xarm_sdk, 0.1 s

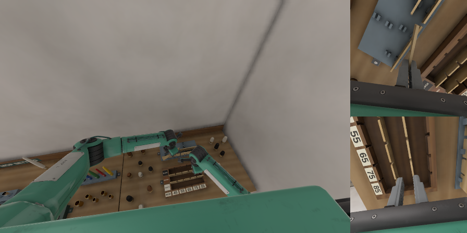R 389 -158 93, 0 0 -100, 100 9 0, 19. L 508 -22 99, 2 -1 -100, -88 -48 -1, 3. Base. Head -6 47. Camera 132 -9 882, 68 -8 -73, -11 -99 0
right.set_servo_cartesian([389.1, -158.1, 93.2, -180.0, 0.1, 95.2])
right.set_gripper_position(147)
left.set_servo_cartesian([507.9, -21.9, 98.7, -179.2, -0.9, -61.2])
left.set_gripper_position(24)
base.move(0.0, 0.0, 0.0)
head.move(-6.3, 47.0)

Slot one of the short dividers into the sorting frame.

right.set_servo_cartesian([446.1, -163.6, 99.2, -179.8, 0.0, 95.2])
left.set_servo_cartesian([467.2, -27.6, 103.7, -179.2, -1.6, -41.2])
left.set_gripper_position(0)
base.move(-0.1, 0.0, 0.0)
